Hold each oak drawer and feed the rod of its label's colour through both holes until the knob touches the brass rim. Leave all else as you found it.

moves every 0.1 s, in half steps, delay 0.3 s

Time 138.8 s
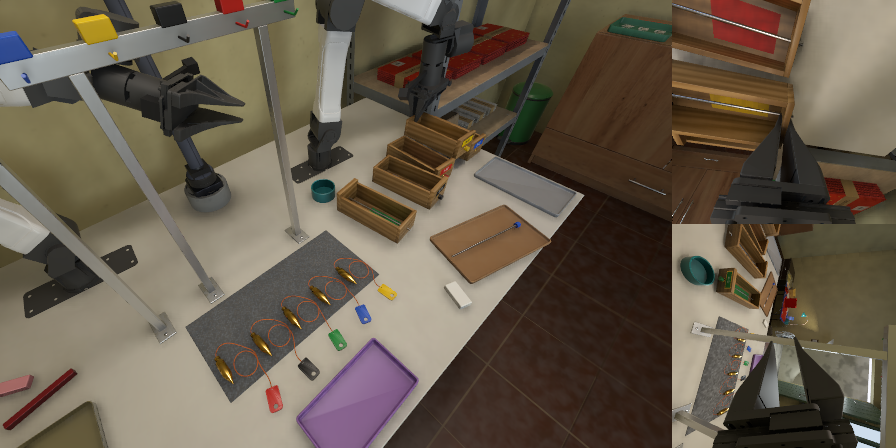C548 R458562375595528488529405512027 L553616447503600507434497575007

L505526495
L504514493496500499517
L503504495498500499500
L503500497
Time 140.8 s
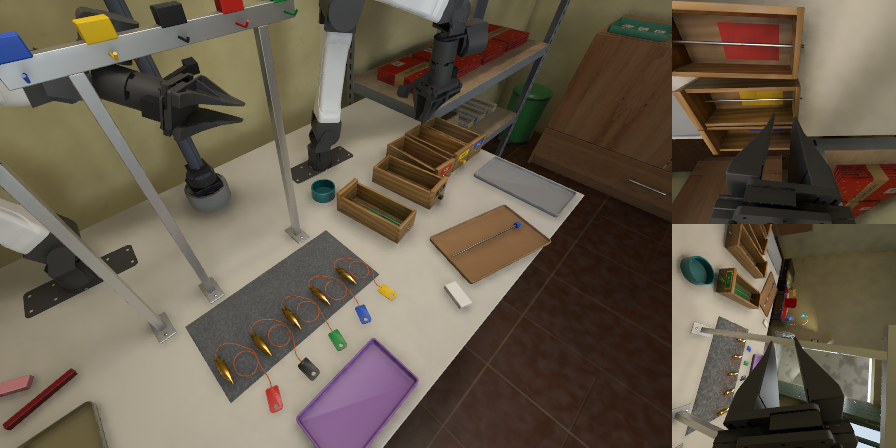C548 R458562375595528488529405512027 L556610441504599511457492590024

L519504441515570508500
L520504438514570506500
L525504439514570506500
L529502438514570506500
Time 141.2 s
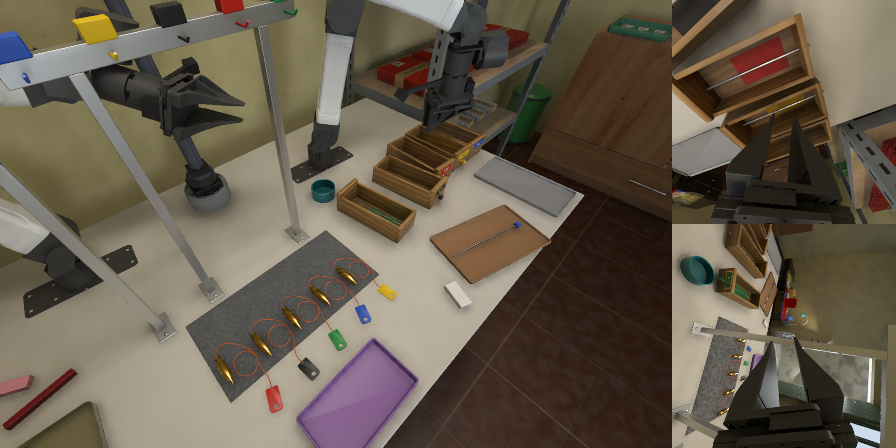C548 R458562375595528488529405512027 L558610431505599516496484599024

L532500435514570505500
L535498430513570503500
L534498428513570503500
L534500428513570503500
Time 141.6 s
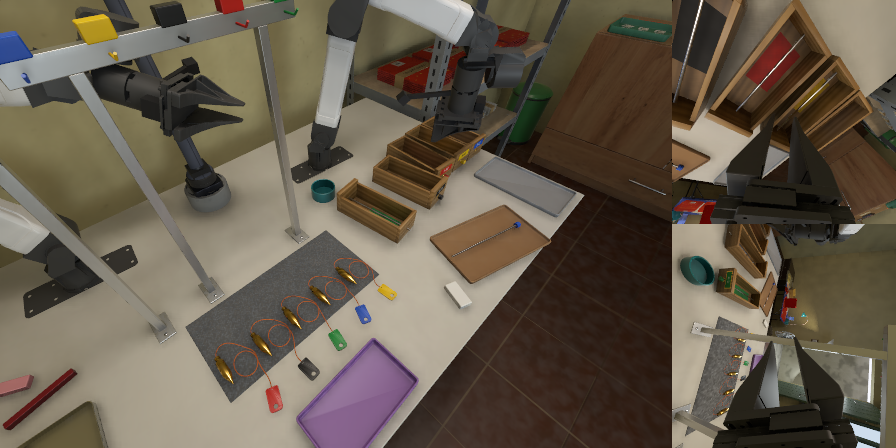C548 R458562375595528488529405512027 L562610420508597521540477589024

L532500429516572504500
L529500432516570504500
L528500430516570504500
L528502428516570504500
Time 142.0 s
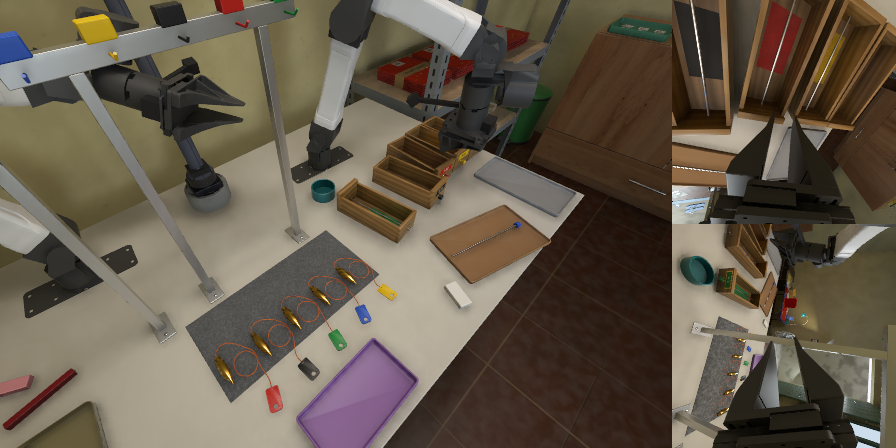C548 R458562375595528488529405512027 L566610409515596523569473567024

L527502424516570506500
L524502421516570506500
L523502419516568504500
L521504419518568503500
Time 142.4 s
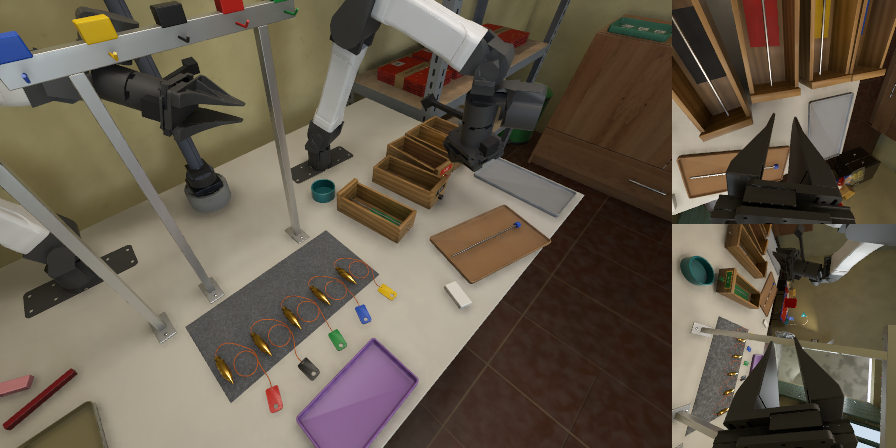C548 R458562375595528488529405512027 L570610398521595524591472532024

L523508419518570503500
L523510419518570505500
L524512421518570505500
L522512421518568503500
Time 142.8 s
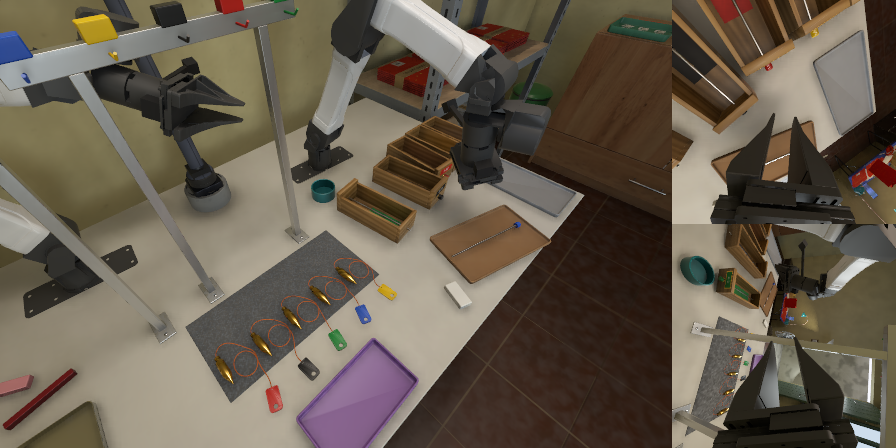C548 R458562375595528488529405512027 L573611384528593523596475486024

L521512419518568503500
L521512417518568503500
L523510417518568503500
L520510422518566503500
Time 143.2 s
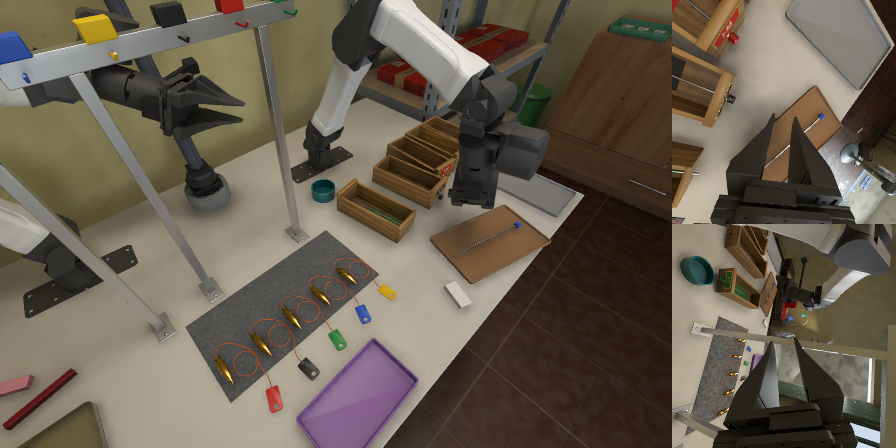C548 R458562375595528488529405512027 L576613371533592520583482447024

L516508431515558502500
L513510442515550502500
L507526459513540503500
L503542472511528503500
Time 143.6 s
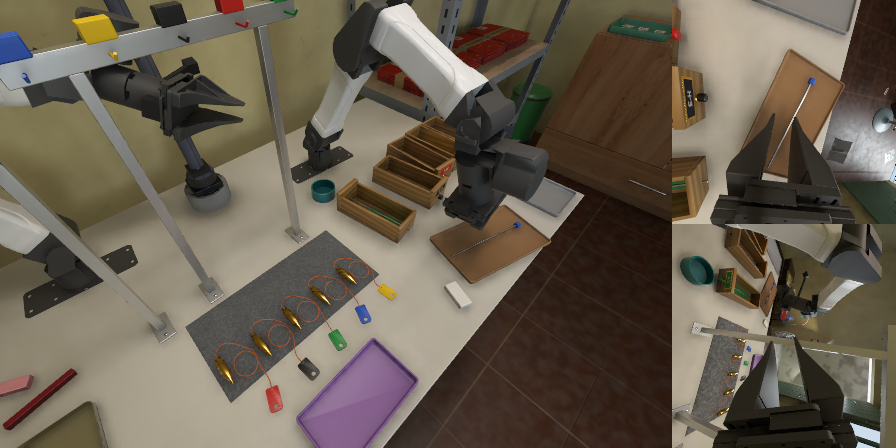C548 R458562375595528488529405512027 L579614359537592515558490419024

L502538485507516502500
L498530494
L496520499504504501500
hold
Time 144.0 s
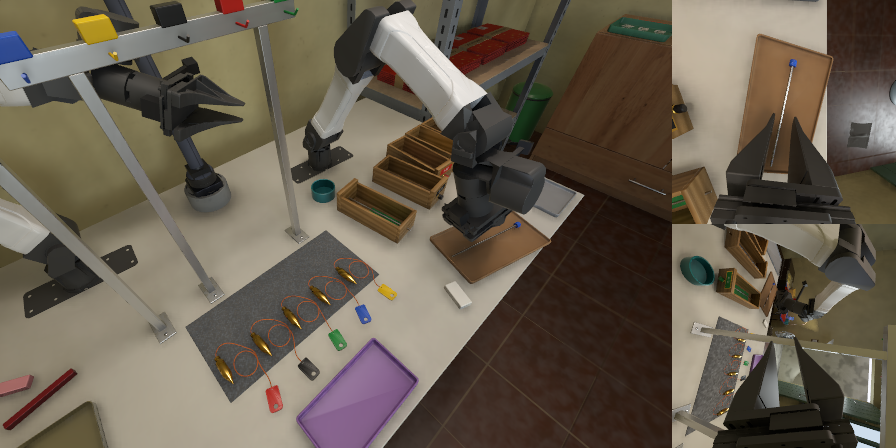C548 R458562375595528488529405512027 L580618353538592513542495409024

hold
L495534497502500501492
L492554492499496502500
L492568494
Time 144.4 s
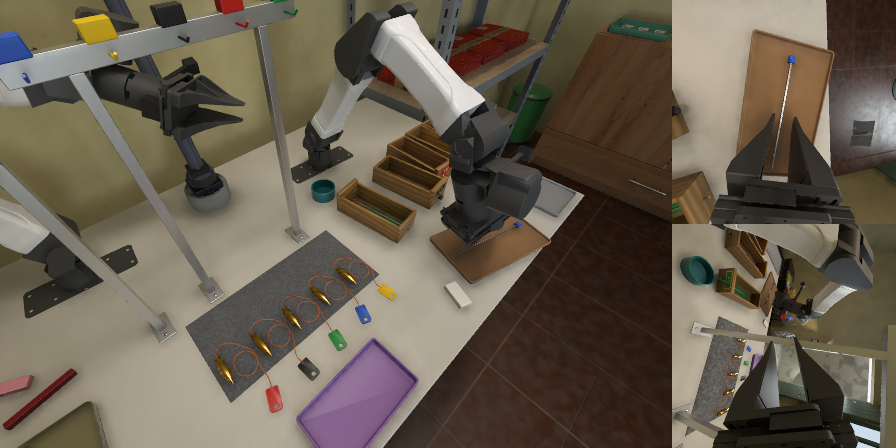C548 R458562375595528488529405512027 L579619353538592513541496409024

L493570498
L494560500
L493550498501500504500
hold
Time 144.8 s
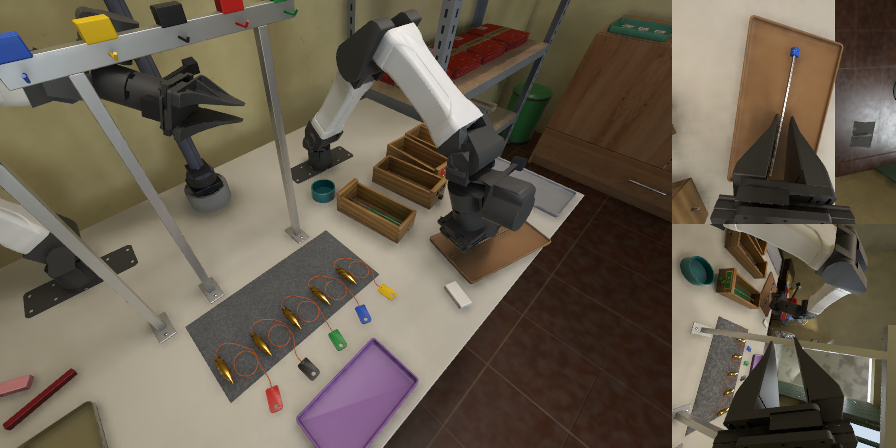C548 R458562375595528488529405512027 L579625352538592513543495410016

L494528500
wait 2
L490530503501500504484
L489532505
L487532506502500506500
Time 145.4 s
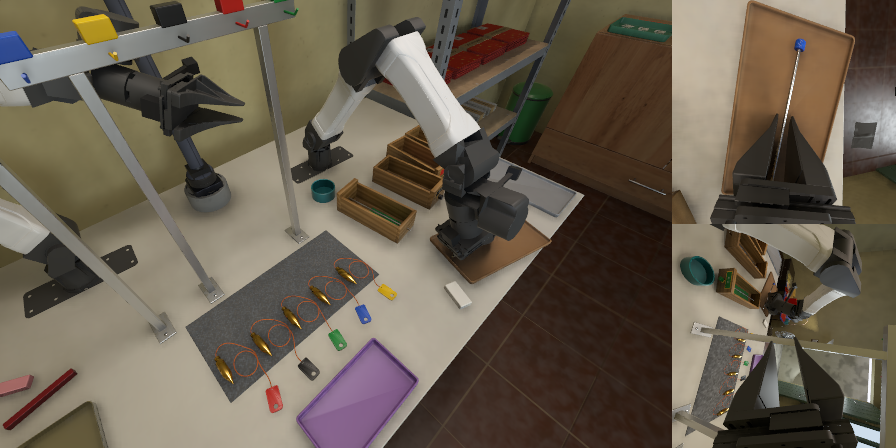C548 R458562375595528488529405512027 L579630352538592512543495410016

hold
hold
hold
hold
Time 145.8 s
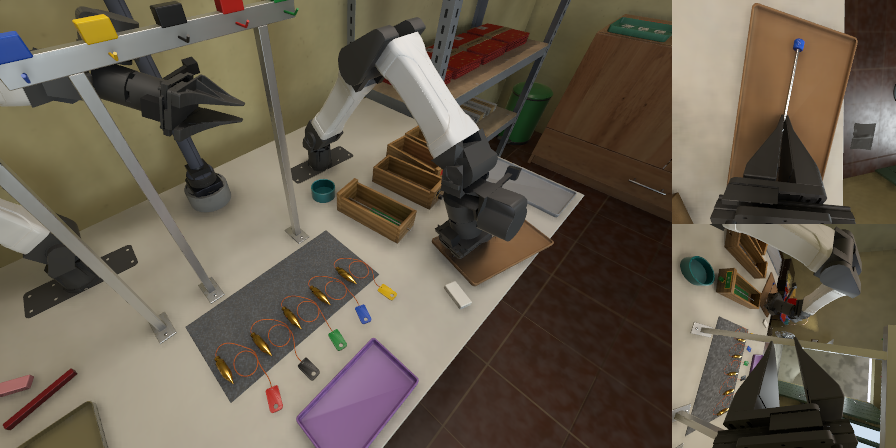C548 R458562375595528488529405512027 L579630352539591513543494410003

R502526501501502498500 L487480497499500502500
R507558502505506495500 L484436494492496500500
R506592500506510492500 L461416500482484503500
R503610497508512492500 L442406501468468505500
R500608494509514489500 L429408499455458504500
R499598490509514489500 L423416498452452507500
R500586492508512492500 L418428502453448511500
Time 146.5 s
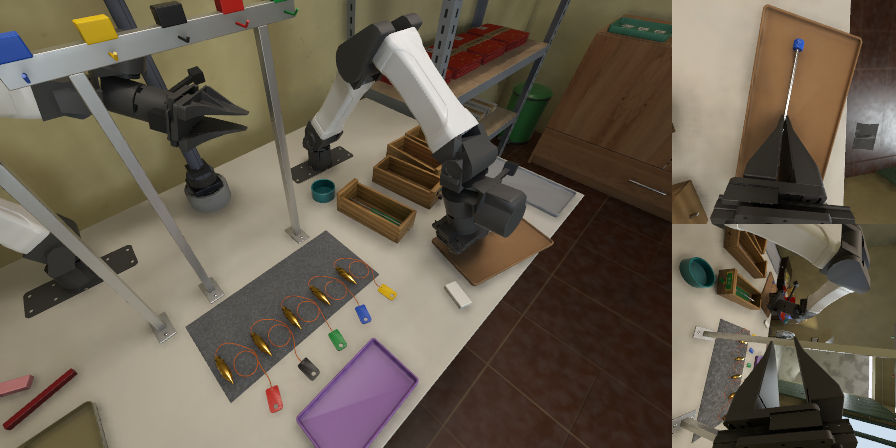C548 R459569376596525486526404509027 L576626353536592513546495411003

R498576492508510492500 L412438506459446516500
R503562489507510494500 L410442510462446519500
R506548484505508495500 L409444515464446520500
R506530486501506498500 L410446519465444522500
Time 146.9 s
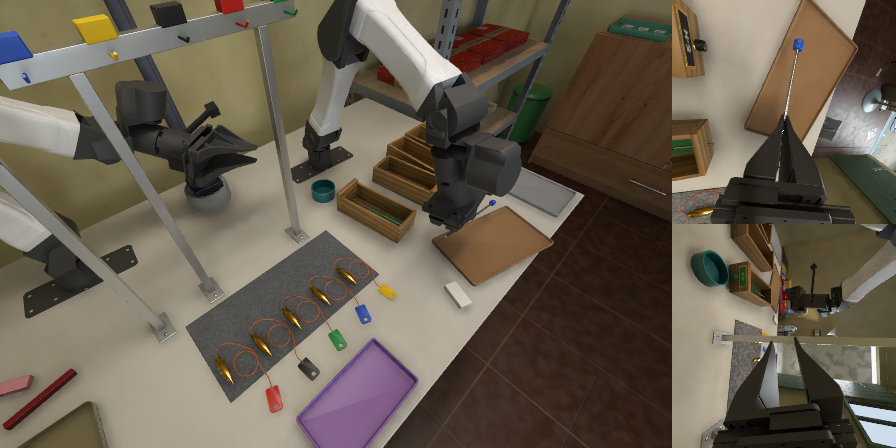C548 R459587374596520480521402502027 L563611353531595496570474434003

L410452521467444524500
L414460528470440527500
L418470533473440530500
L418476535476440534500
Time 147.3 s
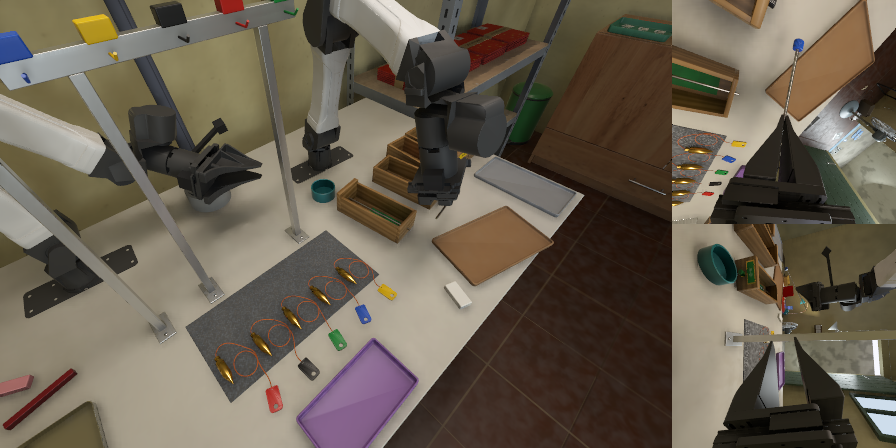C548 R460593373596518477518402499027 L549602355523596484590473466003

L416482534479442537500
L415486530482442540500
L416492525485442542500
L419498522487444543500
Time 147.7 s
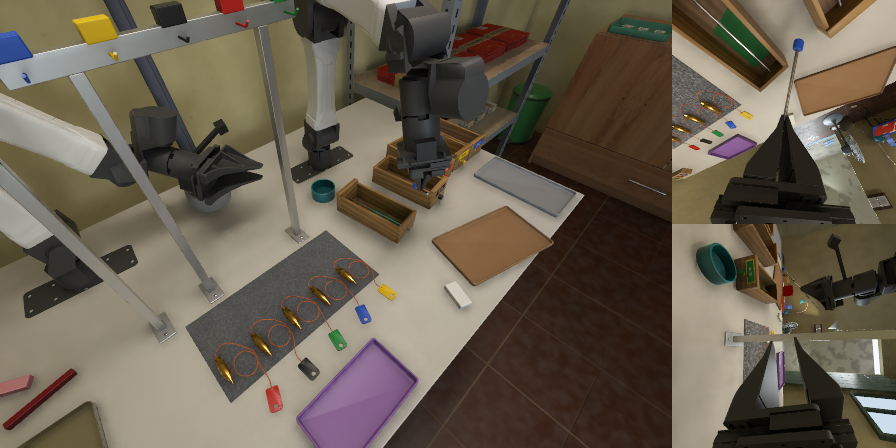C548 R460593373596518477518402499027 L537598359515596476599485499003

L423504521489446544500
L427506520490448546500
L432508517490448548500
L436508516491450550500
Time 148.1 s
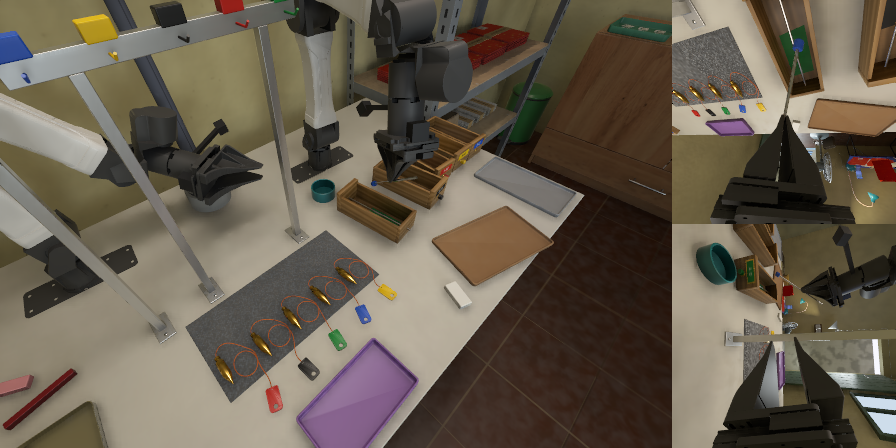C548 R460593373596518477518402499027 L523597362501595469594509532003

L438510515493450552500
L440512515496452553500
L440516515498454554500
L440514515499456556500
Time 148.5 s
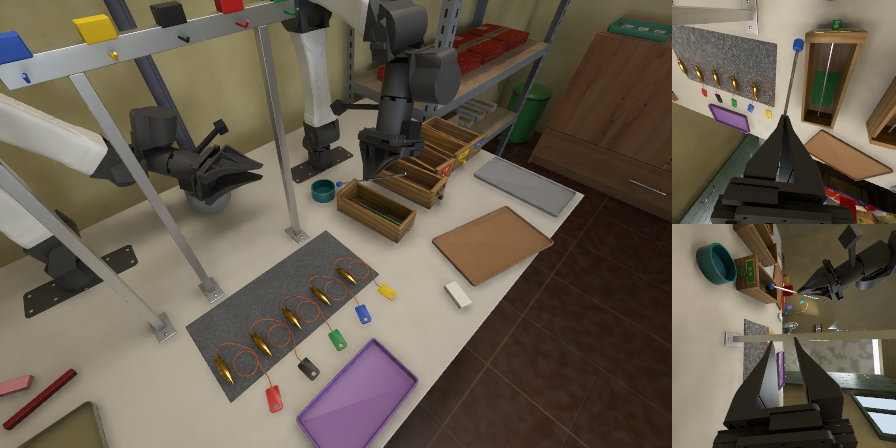C548 R460593373596518477518402499027 L511599366484591462571537559003

L438512515499458558500
L440508516499460558500
L444508515501462556500
L452506515499468550500
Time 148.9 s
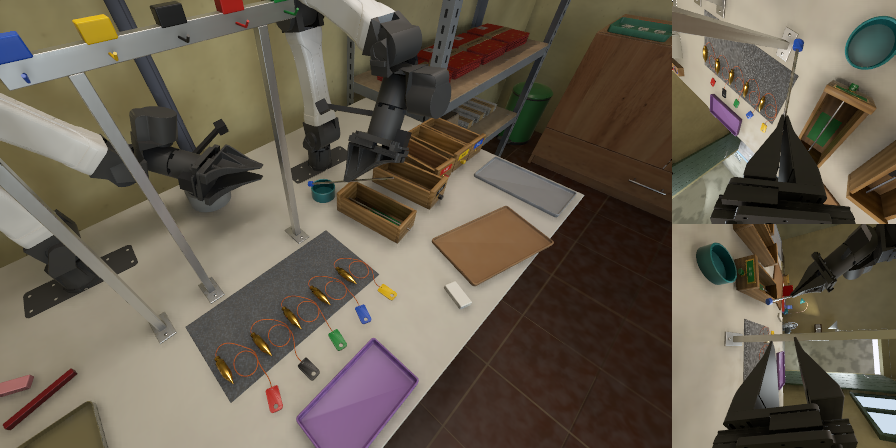C548 R460593373596518477518402499027 L501601368467583456538555574003

L460506513500472546500
L468502511500476537500
L475500507500480531500
L482498503500488521500
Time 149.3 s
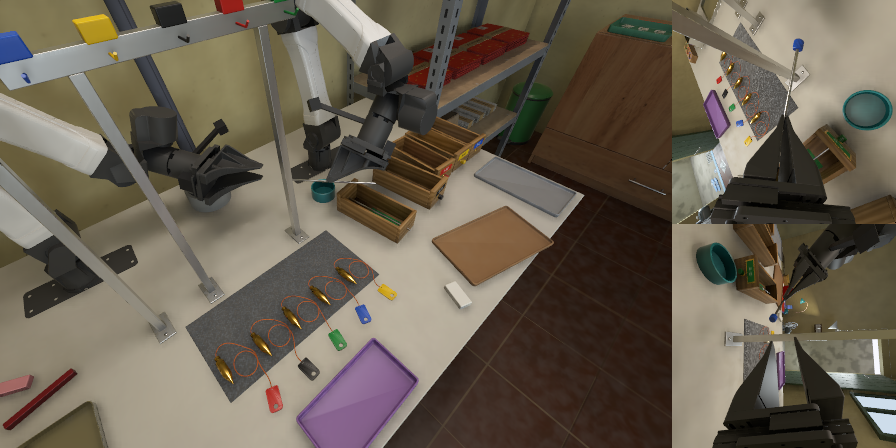C548 R460593373596518477518402499027 L492603371453572448504560580003

hold
L496496499497496505500
hold
hold
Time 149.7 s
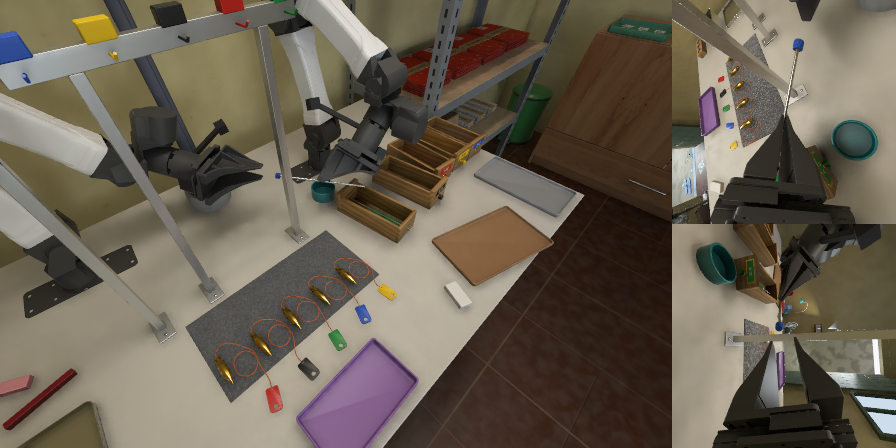C548 R460593373596518477518402499027 L489604372448565445488558580003

R520508499499500498500
R540510501501498496500 L499498498499500502500
R551510503
R547502504
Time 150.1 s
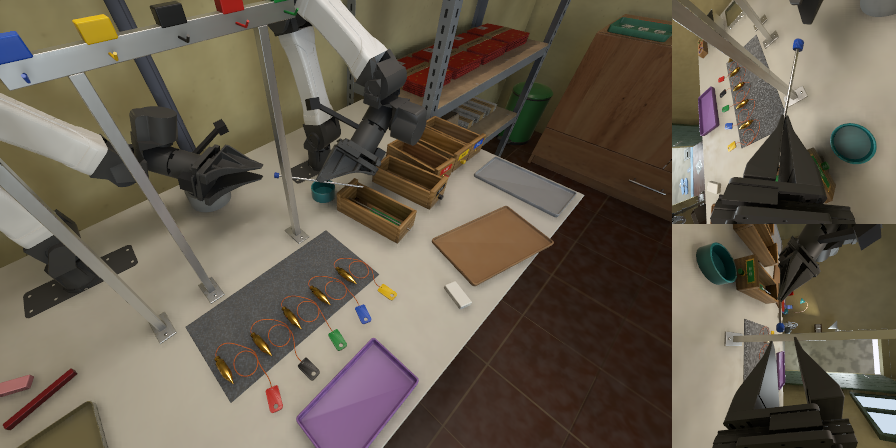C548 R460593373596518477518402499027 L488604372447564444486558580003

R535492505
R520492505501500498500
R511494503
hold
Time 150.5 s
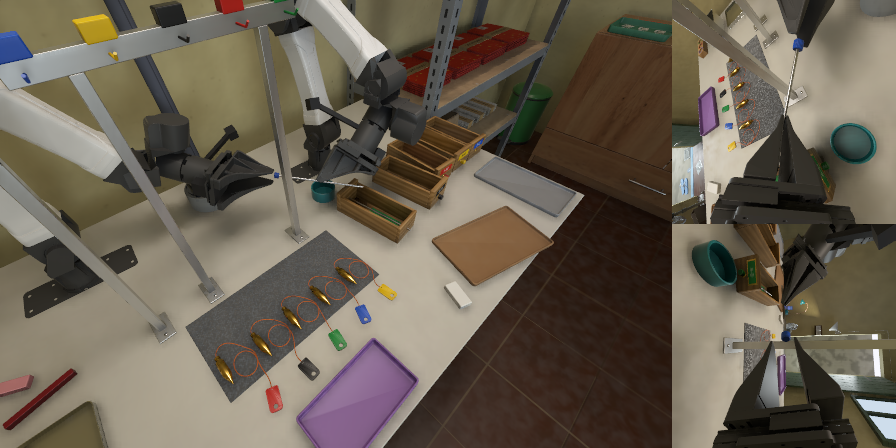C548 R467596373596517478518402499027 L488604372447564444486558580003

R507498502500500500474
hold
hold
L500498500
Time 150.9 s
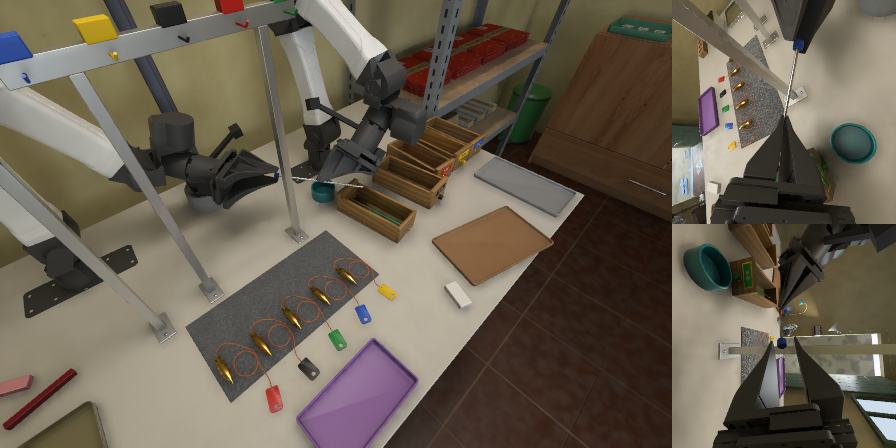C548 R468595373596517477517401499027 L488604372447564444486558580003

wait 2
R504496501 L500498500500500500523
R502498499 L501494502
L504478513
L514464529501498496500
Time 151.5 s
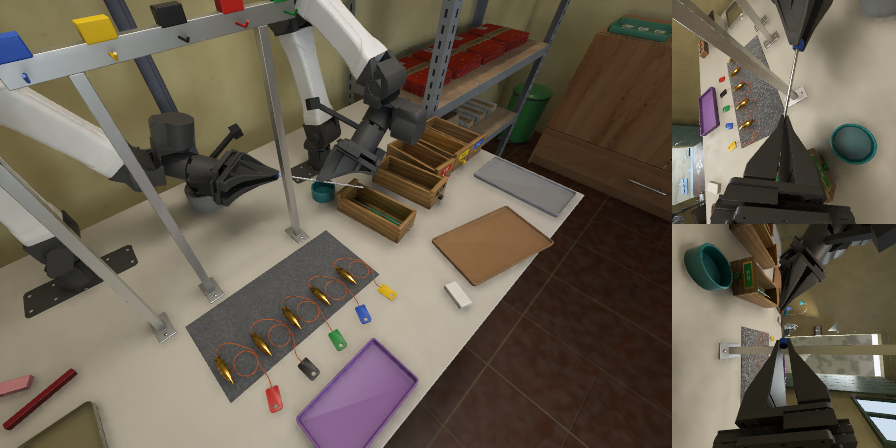C548 R468596373596517477518402499011 L488604372447564444486558580003

L546470554510490491500
R499494498 L577486576523482485500
R490474501502498499500 L596502594535476484500
R478450504502498501500 L605510602539474483500
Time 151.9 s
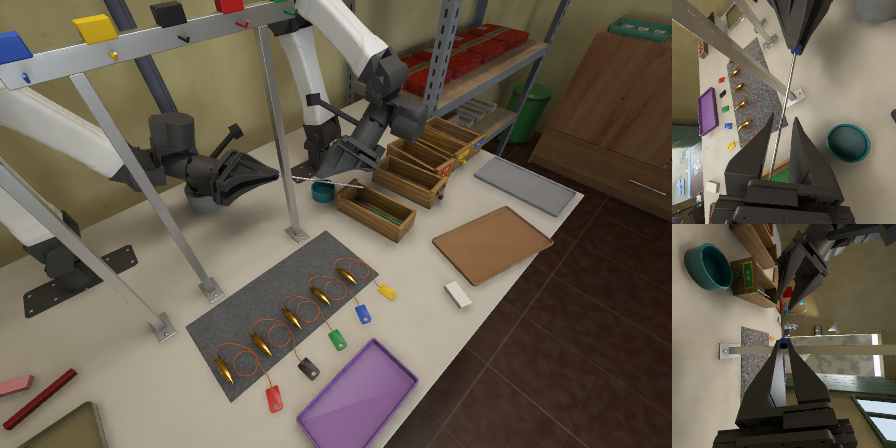C548 R468596373596517477517402499011 L489601375447564445485557581026

R464426504502496501500 L606514608539472485500
R454410506503494503500 L609518611539472483500
R449400504503494503500 L608518613539472483500
R446396498501494504500 L608518613538472481500
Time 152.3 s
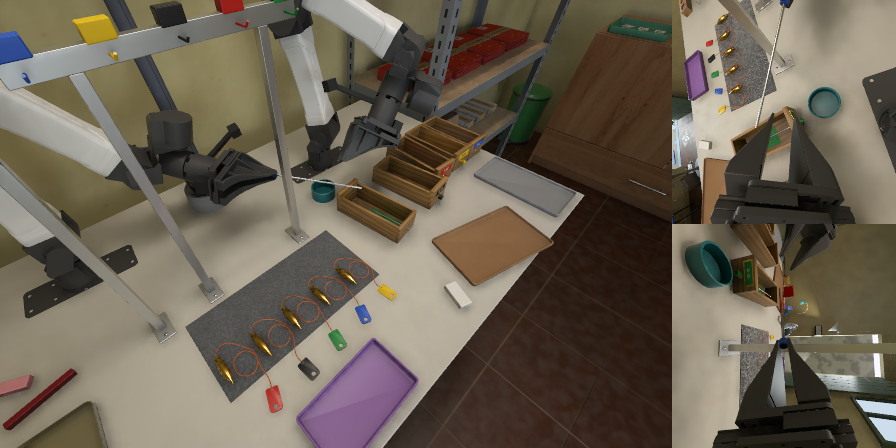C548 R467594373596519478519402500011 L502601388459576450479546586026

R442396491502494506500 L609518617536472480500
R437396488502494506500 L610518619534474480500
R434396485500494506500 L608514620535472482500
R432396486499492504500 L610512619535470484500
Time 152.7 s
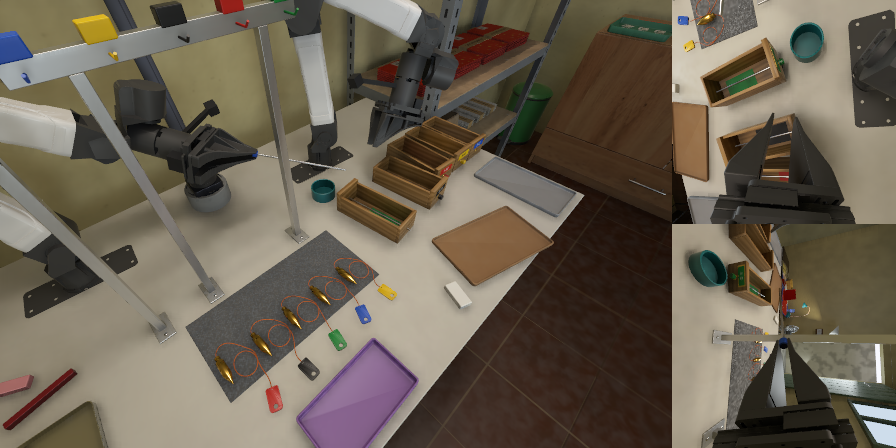C548 R459581374596522482523403501011 L520604406475589463468528590026

R434404485501492504500 L610510619535468484500
R439416488501492502500 L610510619535470484500
R455438496499490502500 L607512616533472485500
R474456505497490503500 L599512610531474483500
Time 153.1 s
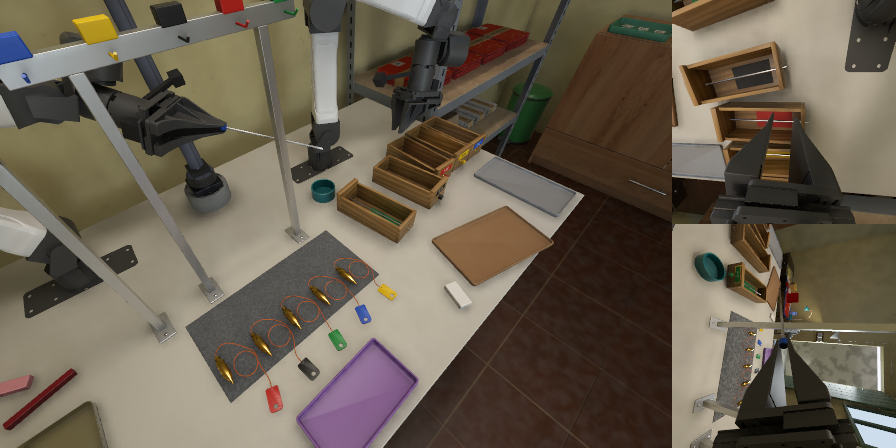C548 R447564372595528487528404504011 L540606428491598481454513588026

L586512601527476486500
L573510592525478487500
L556516576520482490500
L541522559514486492500
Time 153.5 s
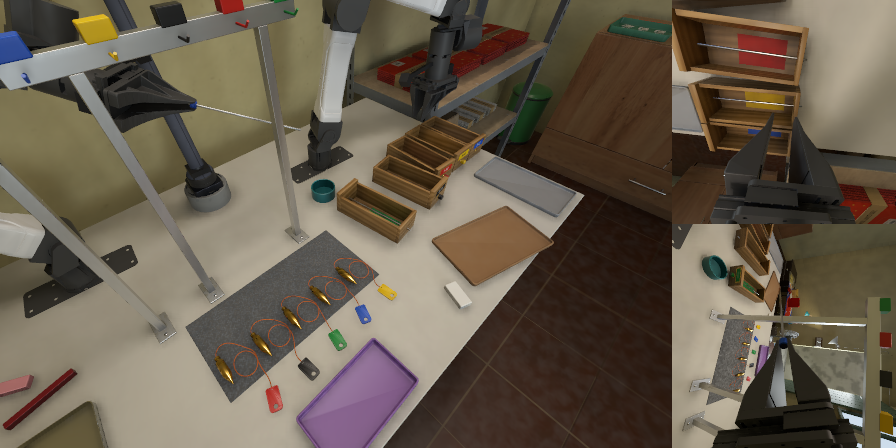C548 R440556371595530491531405508011 L557608446502600499441502581026

L525520537509492495500
L516514520
hold
hold
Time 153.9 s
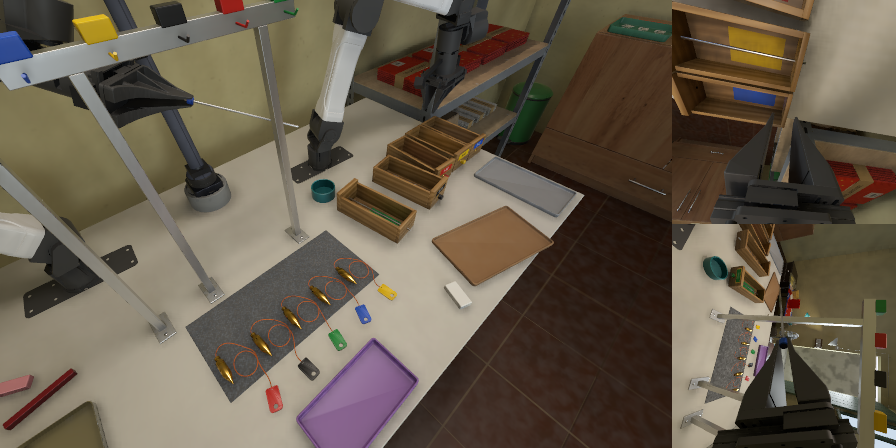C548 R440555371595530492531405508011 L565610457507599509434498575026

R501492502501500498500 L498526509501500502500
R500492500 L494550508501502504500
L489568507
L488570503
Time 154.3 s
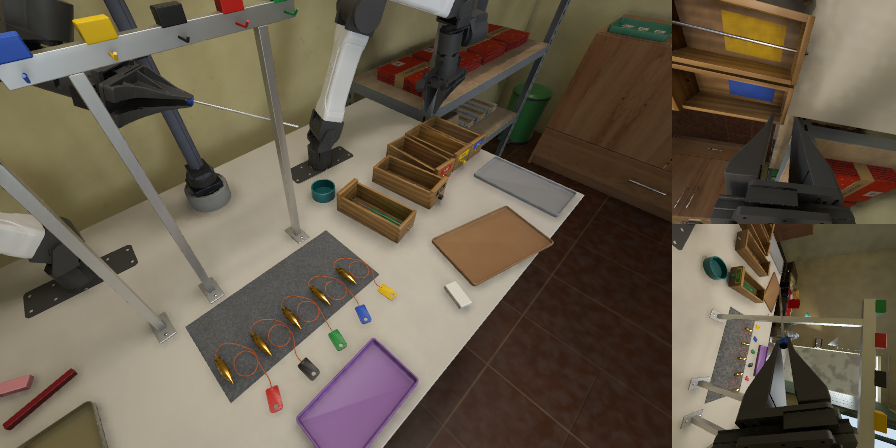C548 R440555371595530492531405508011 L566611458508599510434497575026

L491560505
L493550504
L495536504
L495522504499500504474
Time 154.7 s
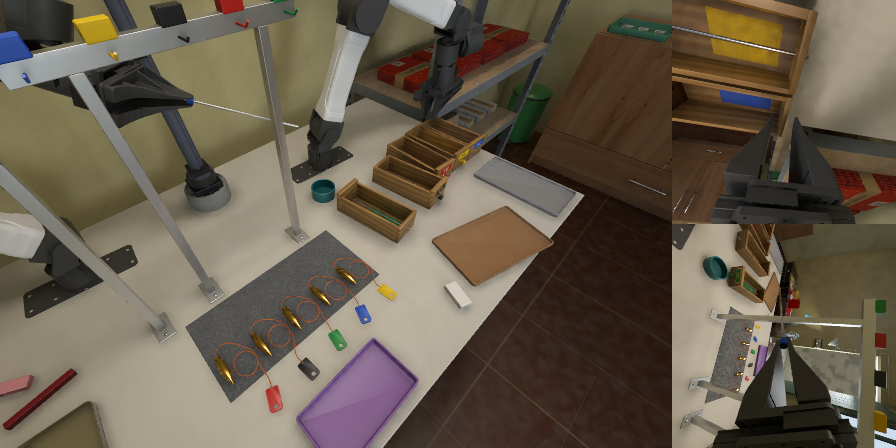C548 R440555371595530492531405508011 L566620459508599511435497576026

L497508503501500502500
L501500502
L501498502
hold
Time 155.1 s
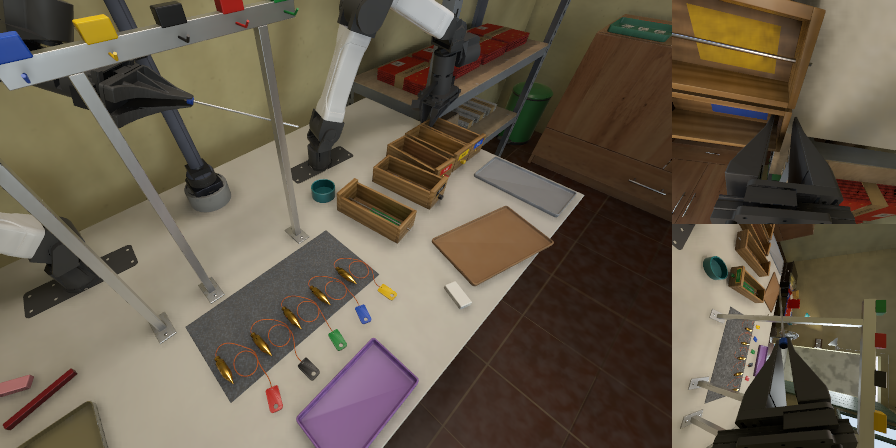C548 R440555371595530492531405508011 L566624459507599510435497576014

hold
L506462498499502496500
L511424493498504494500
L511386489495508491500
L509368481492516486500
L495390458485532481500
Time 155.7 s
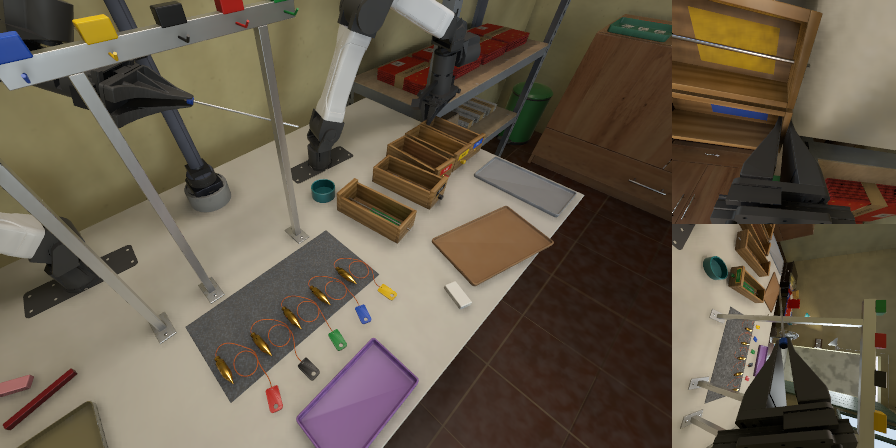C548 R440555371595530492531405508011 L565623459507599510435497576007

L479424431477548477500
L465454412473558476500
L459470403471562477500
L452476401469562479500
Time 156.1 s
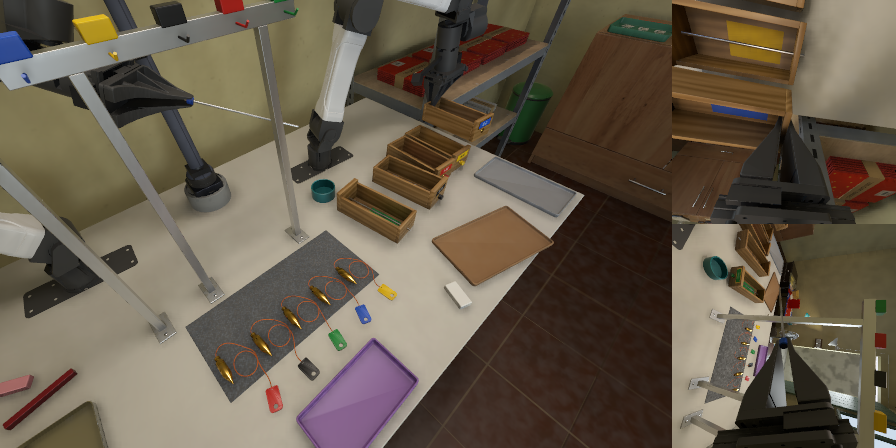C548 R440555371595530492531405508011 L565607455512599504444503583007

L450476400469562477500
L450476400469562477500
L450476400468562476500
L450478400468562476500
